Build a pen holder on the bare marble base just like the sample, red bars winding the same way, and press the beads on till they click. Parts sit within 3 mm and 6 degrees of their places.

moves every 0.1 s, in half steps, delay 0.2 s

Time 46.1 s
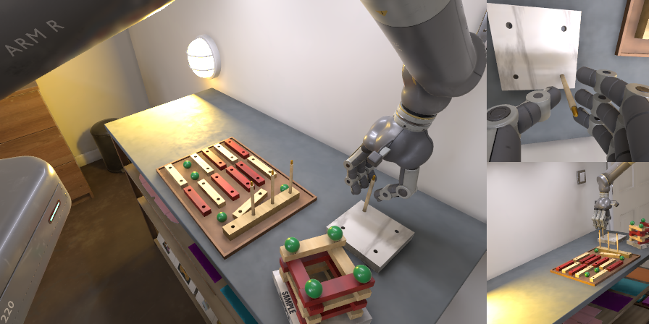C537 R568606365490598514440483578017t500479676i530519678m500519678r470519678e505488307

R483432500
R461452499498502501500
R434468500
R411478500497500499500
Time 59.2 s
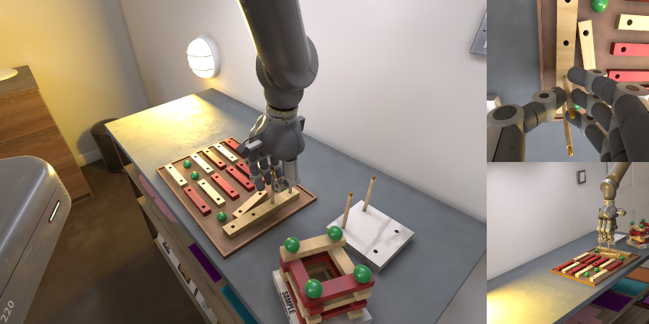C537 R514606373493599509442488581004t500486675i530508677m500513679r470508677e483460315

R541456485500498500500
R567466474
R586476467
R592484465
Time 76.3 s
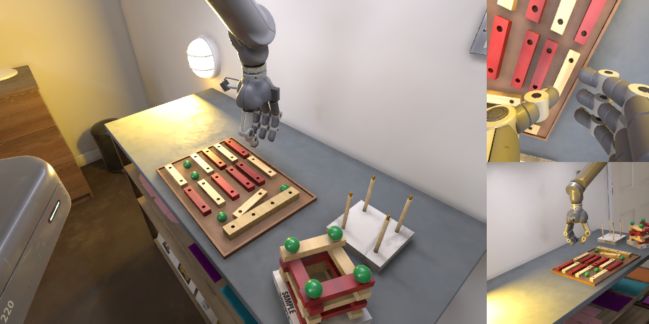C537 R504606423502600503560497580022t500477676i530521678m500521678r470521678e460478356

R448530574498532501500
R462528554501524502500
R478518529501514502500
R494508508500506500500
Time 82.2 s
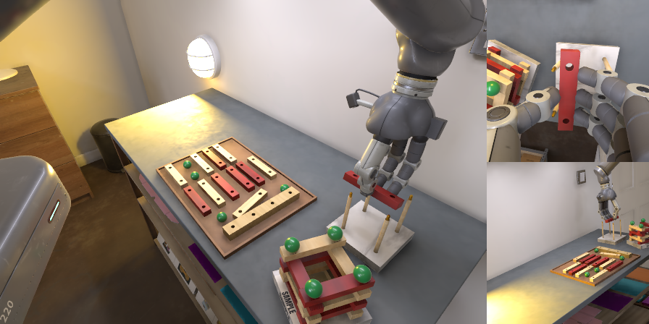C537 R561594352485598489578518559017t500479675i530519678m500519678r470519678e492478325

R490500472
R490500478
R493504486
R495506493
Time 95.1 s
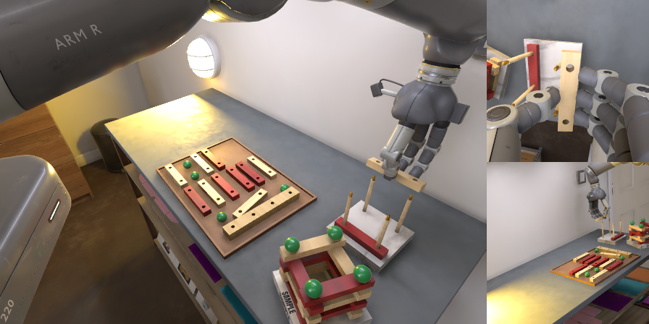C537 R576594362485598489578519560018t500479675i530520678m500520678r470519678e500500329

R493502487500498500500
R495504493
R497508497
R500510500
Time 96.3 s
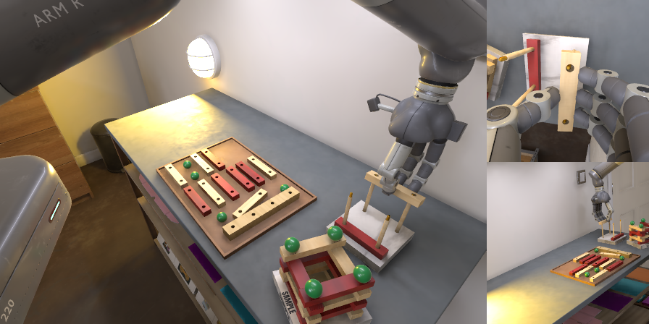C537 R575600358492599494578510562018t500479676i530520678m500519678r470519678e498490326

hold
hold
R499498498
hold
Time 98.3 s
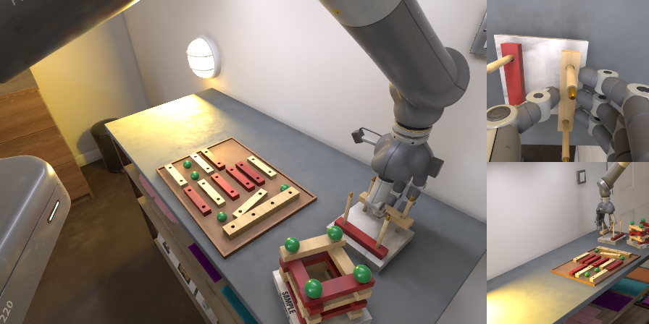C537 R574618357501600501578498562018t500479676i530520678m500519678r470519678e499491325

R500514500
hold
hold
hold
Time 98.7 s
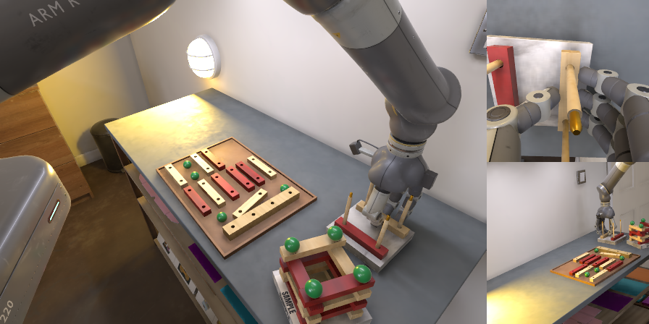C537 R574622357501600501579498562018t500479676i530520678m500519678r470519678e500494326

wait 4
Rt500505499i500497499m500497499r500497499
Rt500501500i500499500m500499500r500499500
Rt500499500i500502500m500502500r500502500
Rt500498500i500503500m500503500r500503500
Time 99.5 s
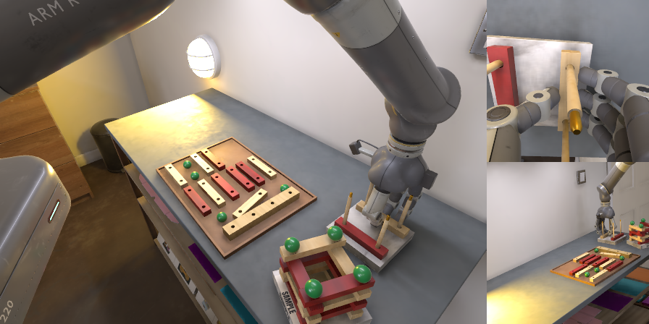C537 R574622357502600501578498562019t500478676i530520678m500520678r470519678e500494326

hold
hold
Rt500498500i500499500
Ri500499500
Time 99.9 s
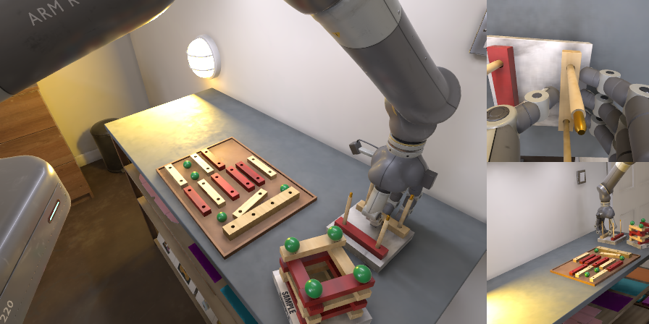C537 R574622357502600501578498562022t500477676i530523678m500522678r470522678e500494326

R500492500
R500476500
R500448500r500501500
R500420500i500501500
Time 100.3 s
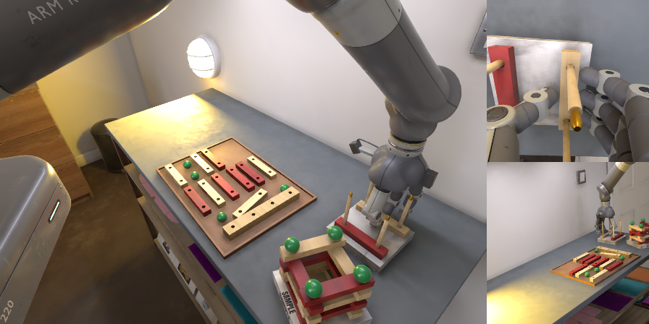C537 R574620357502600501578498562024t500475676i530522678m500523678r470522678e499492326

R498406501
R498408501
R491426505
R478450516
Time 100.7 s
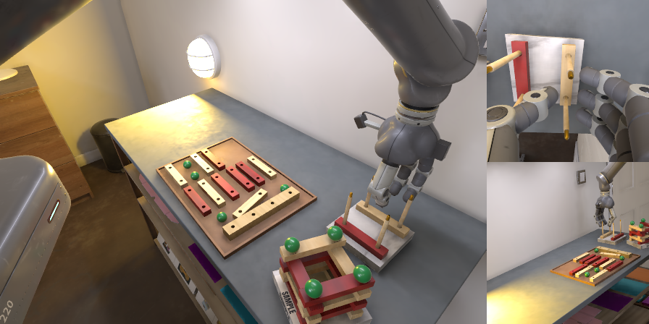C537 R573601358502600501579498562024t500475676i530523678m500523678r470523678e494480324

R456470532499502503500
R436482546
R422492555
R417500559
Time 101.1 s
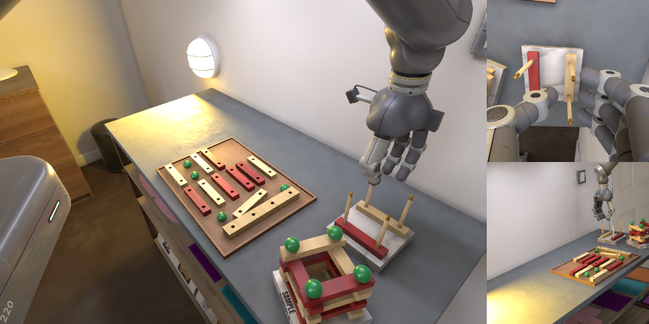C537 R564593364501600501579498561024t500475676i530523678m500523678r470523678e488473326

R415506560
R415510560501502502500
R413514560
R413516560
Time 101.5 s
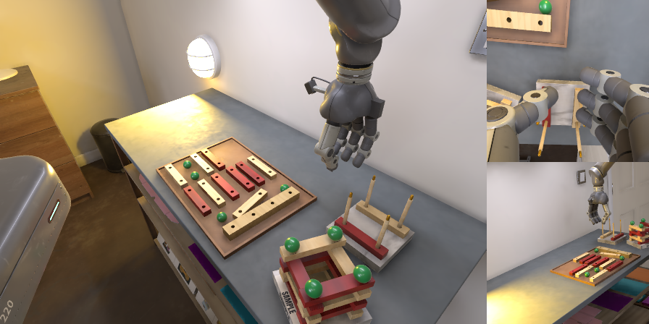C537 R546594377501600501579499561024t500475676i530523678m500523678r470523678e478467332

R416518562
R416520562498502501500
R415520560
R415520560
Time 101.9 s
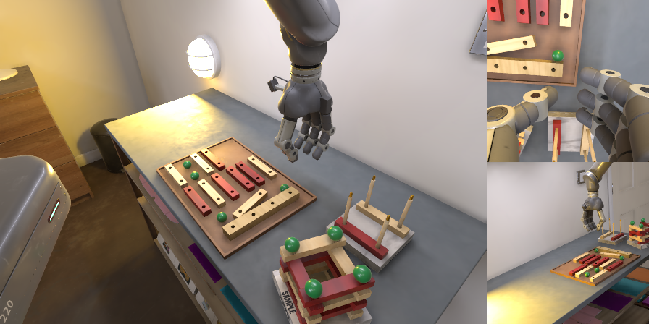C537 R527598391501600500580499560024t500475676i530523678m500523678r470523678e470466340

R414522558
R415524560
R418524561
R417524559501502502500
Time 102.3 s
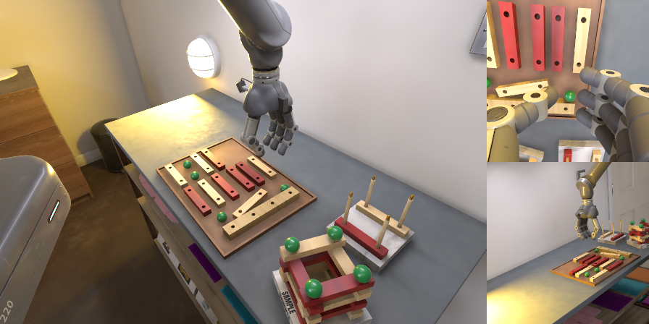C537 R508603404501600500580499560024t500475676i530523678m500523678r470523678e461467348

R416524557
R417524559
R417526559e450524539
R417526559e450528539
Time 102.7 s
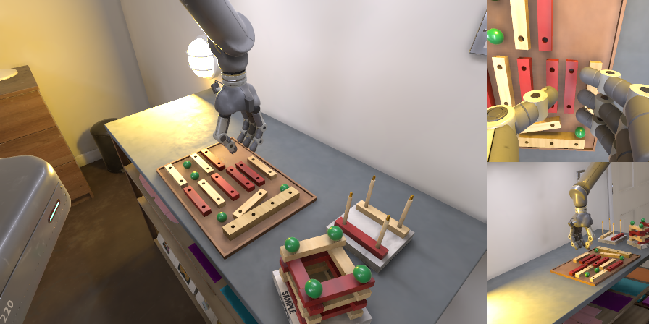C537 R489609417500600500581500559024t500475676i530523678m500523678r470523678e452471356

R427524551500502500500
R448518538
R469510520
R487502507
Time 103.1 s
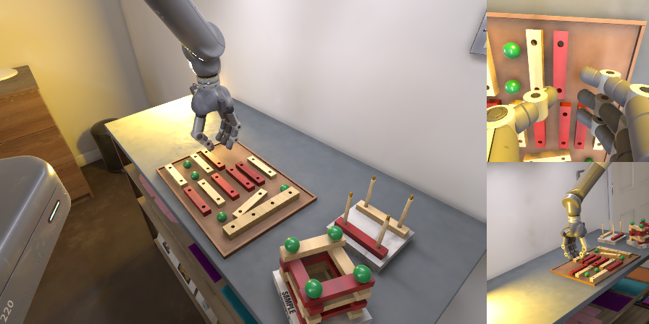C537 R474614428500600499581500558024t500475676i530523678m500523678r470523678e443477363

R498500501
R500500500
hold
hold
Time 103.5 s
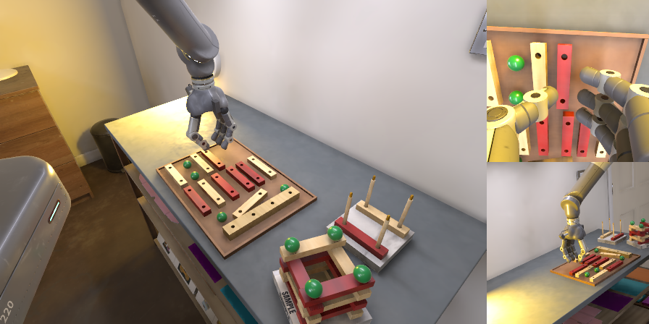C537 R472614430500600500581500558024t500475676i530523678m500523678r470523678e442478364

hold
R500518500
R498538501
R498548501
R500546500
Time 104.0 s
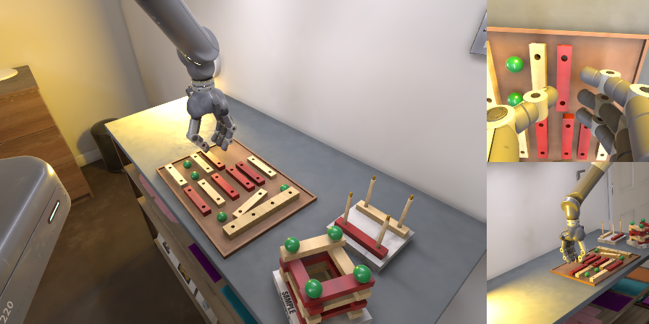C537 R472619429500600500581501558024t500475676i530523678m500523678r470523678e443480365

R501536497
R502522499
R500508500
R500502500
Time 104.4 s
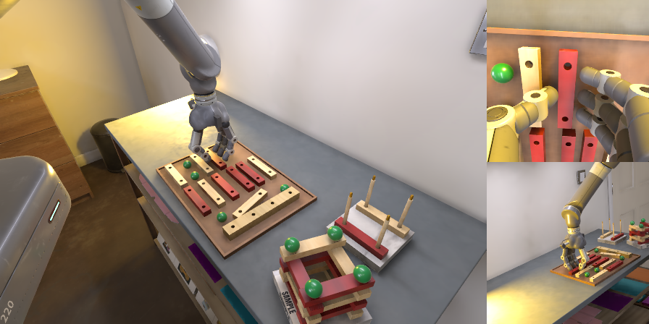C537 R472626430500600500581500558024t500475676i530523678m500523678r470523678e444486367

hold
hold
Rt500505500i500495500m500495500r500495500
hold
Rt500505500i500495500m500495500r500495500
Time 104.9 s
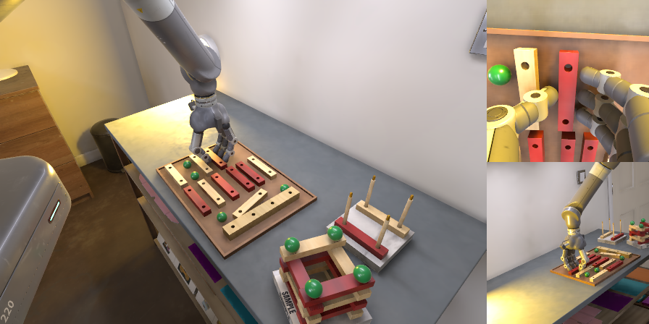C537 R472627430500600500581500558023t500476676i530522678m500522678r470522678e444486368

Rt500501500i500499500m500499500r500499500
Rt500506498i500498499m500498499r500497499
Rt500510496i500496498m500495498r500495498
Rt500513495i500494498m500494498r500494498
Rm500494498r500494498
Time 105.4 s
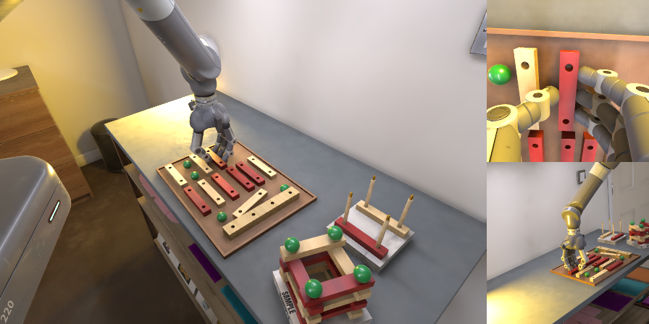C537 R472627430500600500581500558018t500478676i530520678m500519678r470519678e444486368

R500490500i500494498m500493498r500493498
R500474500
R504460494500502500500
R511452488500510500500
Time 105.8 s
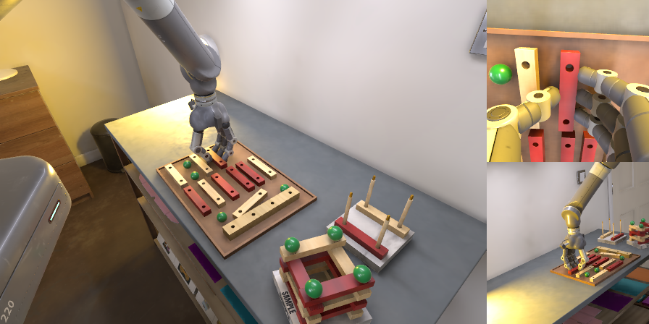C537 R472624430500600500581500558017t500479676i530520678m500519678r470519678e444484367

R528450477499518503500
R546450462499524503500
R562454448497528503500
R570456441498530505500
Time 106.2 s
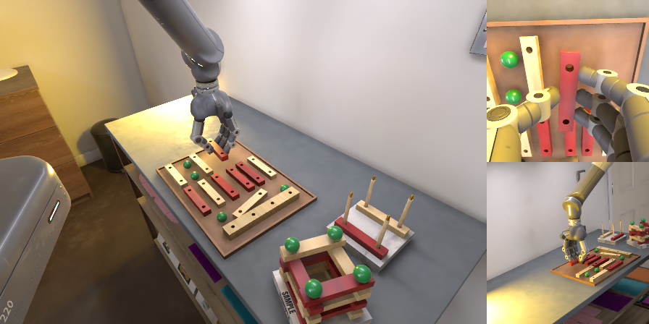C537 R478614425499600500588501548017t500479676i530519678m500519678r470519678e445476362

R574462440498530505500
R577468437498530505500
R579470434499532504500
R579472434499532504500
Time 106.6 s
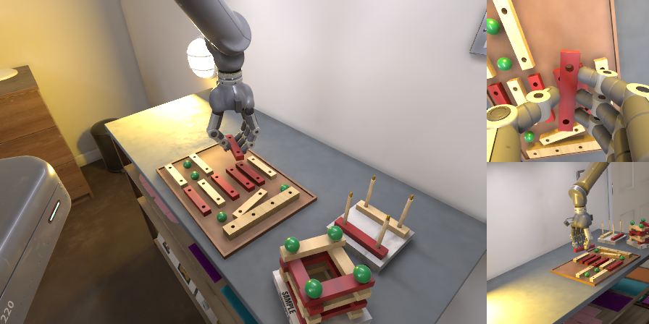C537 R494605411496600499596504526017t500479676i530519678m500519678r470519678e453469354

R579474434499532503500
R579476434499532503500
R579476434499530504500
R580480432499530504500
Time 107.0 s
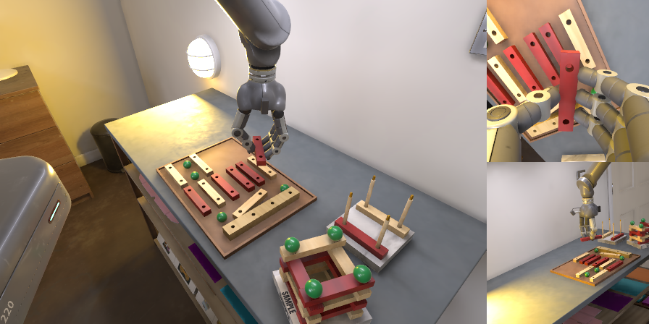C537 R511599397493600501600507502017t500479676i530519678m500519678r470519678e460466347

R582482431499532504500
R580482433499532504500
R580484433499532504500
R580484433501530504500
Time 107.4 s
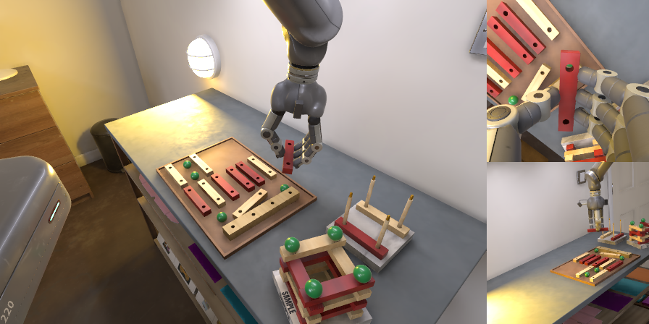C537 R529595382490599503597510478017t500479676i530519678m500519678r470519678e469466340

R580486432501530502500
R580486432501532502500
R579490434503532503500
R582492431503532503500
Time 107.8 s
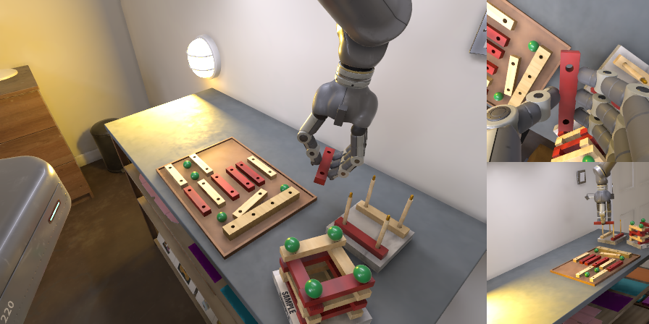C537 R547592367488599506589513455017t500479676i530519678m500519678r470519678e478468333

R582494431503532503500
R580496432503530501500
R580500433503530501500
R577506435503530501500
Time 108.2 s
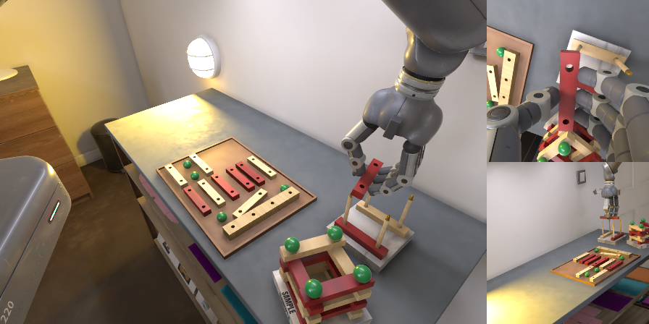C537 R565590352488599511575516436017t500479676i530519678m500519678r470519678e489474326

R562514446503526501500
R540520464503518501500
R519516483502510499500
R508506493
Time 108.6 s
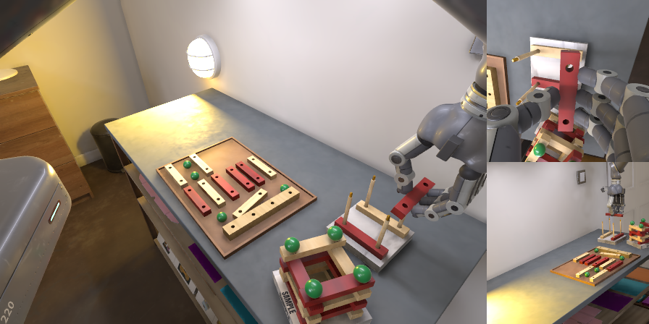C537 R578593341488598515561519423017t500479676i530519678m500519678r470519678e498483320

R502500499
hold
hold
hold
R486500503498502501500e489492512
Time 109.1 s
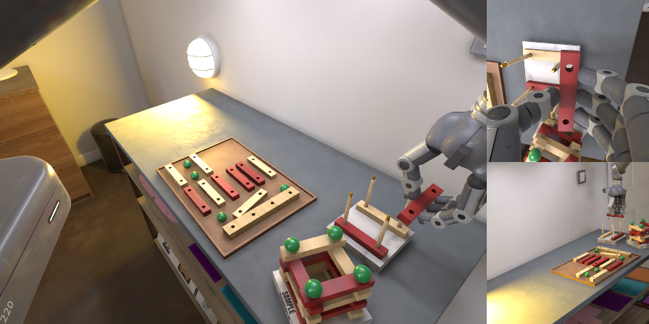C537 R579594340489598515560519422017t500479676i530519678m500519678r470519678e498483319

R473500507e483482517
R470500511e486482514
R477500508
R487502507
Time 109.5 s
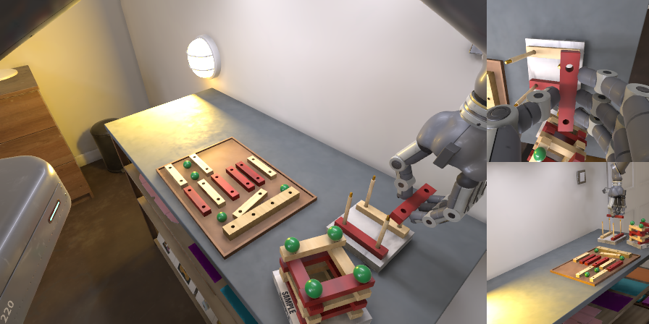C537 R575594341489598515559518421017t500479676i530519678m500519678r470519678e495481322

R493506505
R497508503
R500510500
R503512497
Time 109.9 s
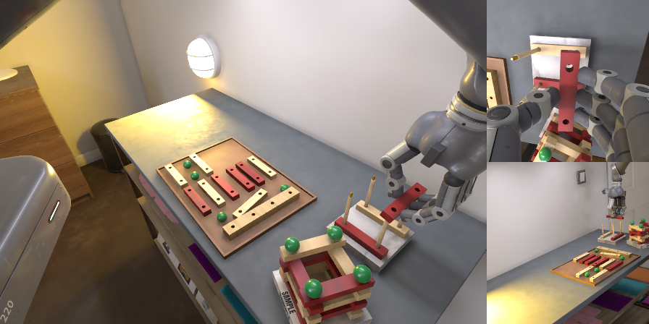C537 R573595342489598514559518421017t500479676i530519678m500519678r470519678e494480323

R502512495
R502512495
R500510500
R496510506488500491500
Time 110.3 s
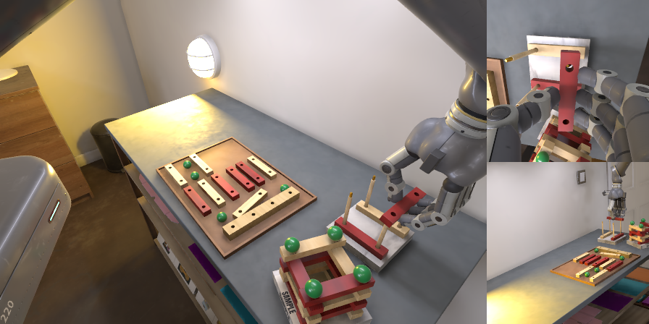C537 R573598342489598514559518421017t500479676i530519678m500519678r470519678e495481323

R491506512479500484500
R491502512483500489500
hold
hold
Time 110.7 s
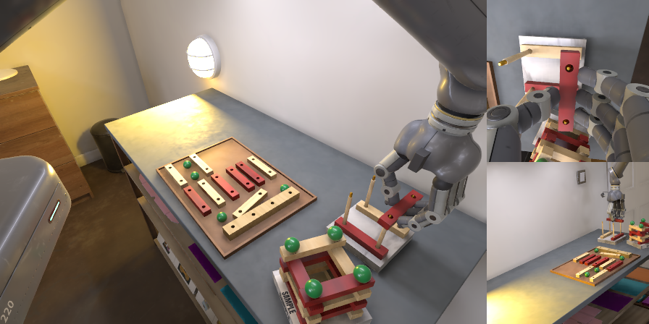C537 R572599344496600505560506420017t500479676i530519678m500519678r470519678e491480329

hold
R497498503
hold
hold
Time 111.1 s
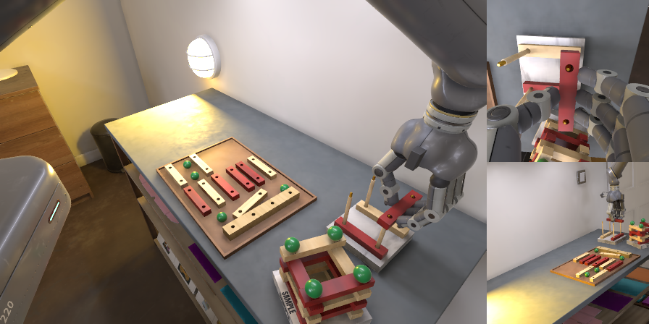C537 R572599343496600504560506420017t500479676i530519678m500519678r470519678e491480330

R498498501
hold
hold
hold
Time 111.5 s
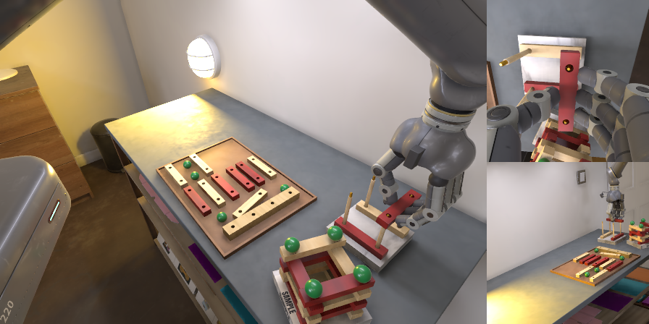C537 R572599344496600504560506420017t500479676i530519678m500519678r470519678e490480330

R500508500494498494500
R499518503487498488500
R497532503488500491500
R498542501
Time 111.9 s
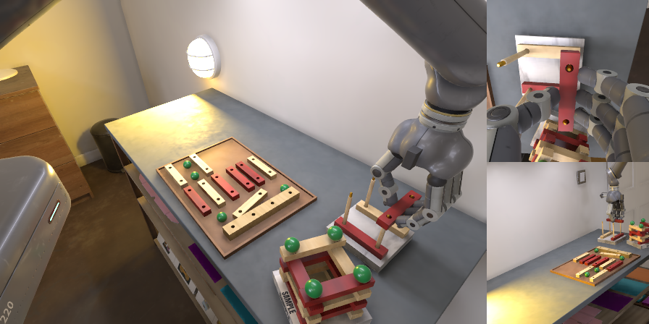C537 R572601344500600500561500421017t500479676i530519678m500519678r470519678e488480333

R501556497500500500500
R501564497
R500554500502500499500
R500538500
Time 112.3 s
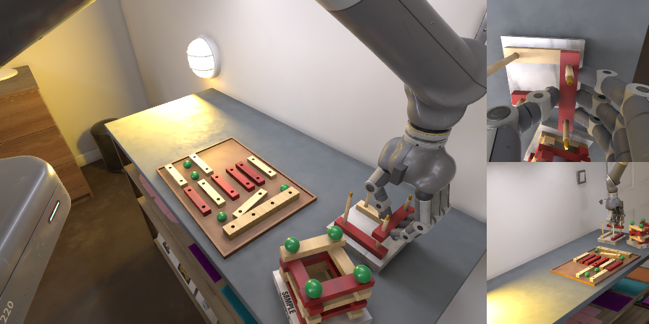C537 R572613343501600498560498420017t500479676i530519678m500519678r470519678e491487335

R499518498
R500504500
hold
hold
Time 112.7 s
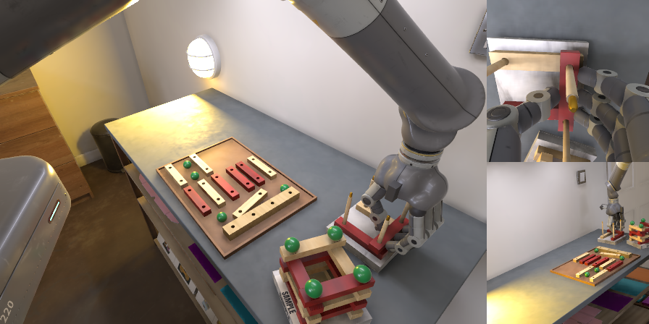C537 R572618343501600498560498420017t500479676i530519678m500519678r470519678e493490335

hold
hold
R499500498
R501500497
R501500497
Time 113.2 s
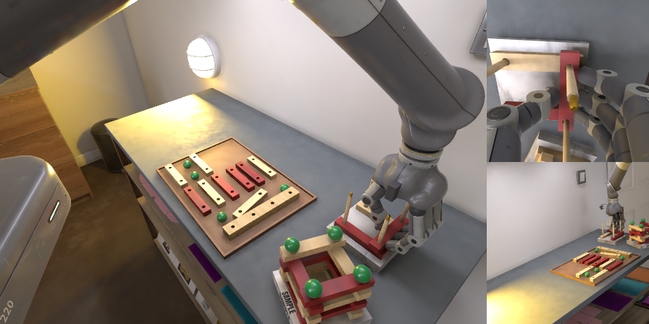C537 R572618343501600498560498420017t500479676i530519678m500519678r470519678e493490335

hold
hold
Rt500508498i500495499m500494498r500494498
Rt500503499i500498499m500498499r500498499
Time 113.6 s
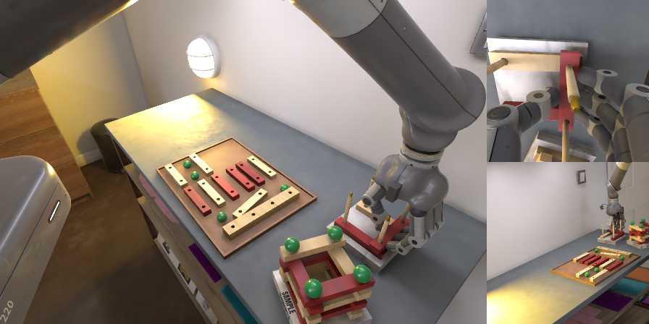C537 R572618343501600498560498420017t500479676i530519678m500519678r470519678e493490335

Rt500499500i500501500m500501500r500501500
Rt500498500i500502500m500502500r500502500
Rt500497500i500503500m500503500r500503500
hold
Ri500501500
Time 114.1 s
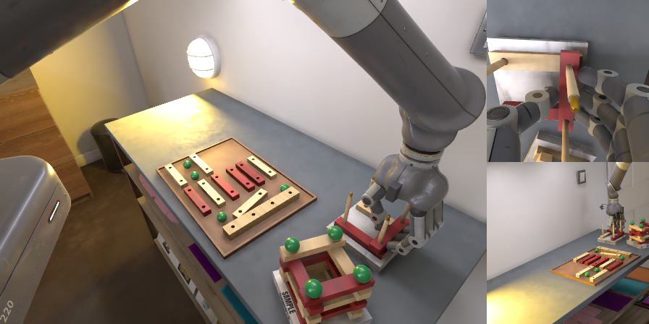C537 R572618343501600498560498420022t500476676i530521678m500521678r470521679e493490335

Rm500501500r500502500
R500496500r500501500
R500482500
R500460500
R500430500
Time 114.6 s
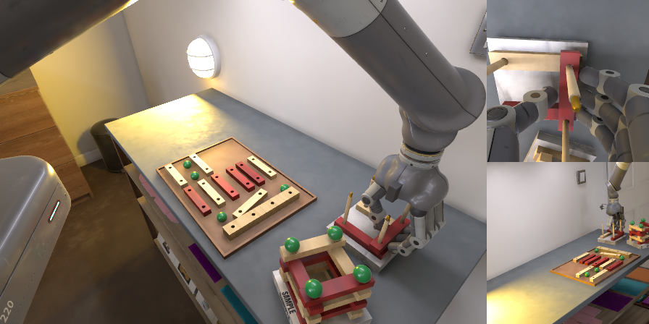C537 R572618343501600498560498420025t500475676i530523678m500523678r470523679e492489335

R498408501501498502500
R496406501501492502500
R492418503500488500500
R483432512500484500500
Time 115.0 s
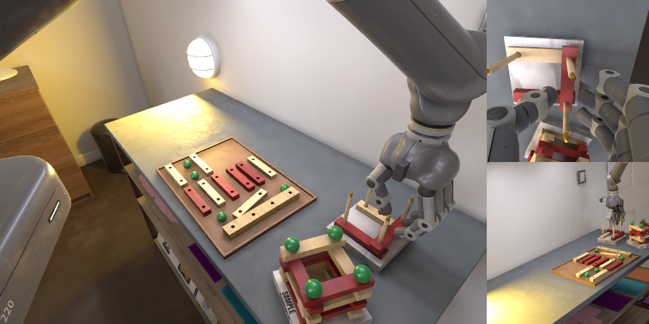C537 R572601343501600499562498421025t500475676i530523678m500523678r470523679e487478332

R472444523499482503500
R456458532499478503500
R443470541500476500500
R430480548500474500500
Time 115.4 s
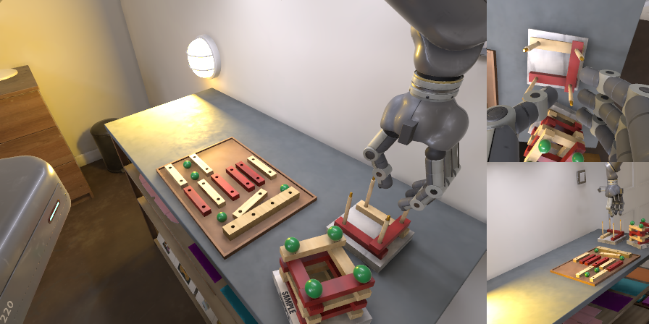C537 R567587347501600499571498430025t500475676i530523678m500523678r470523679e480469332

R420488556499470503500
R416498562499468503500
R412506563500468500500
R412512563500468500500
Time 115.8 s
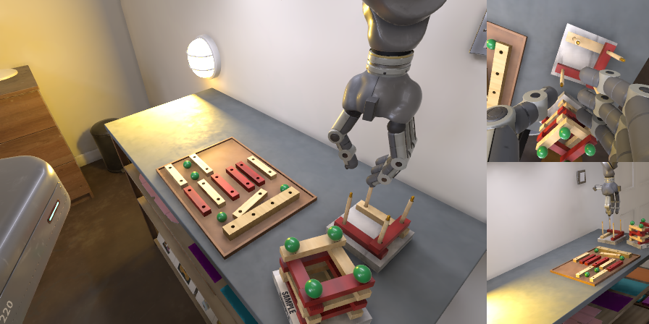C537 R551583358501600500585499447025t500475676i530523678m500523678r470523679e469460334

R412516563499468503500
R412520563499466503500e461492522
R414524562501466502500
R412526563501468502500
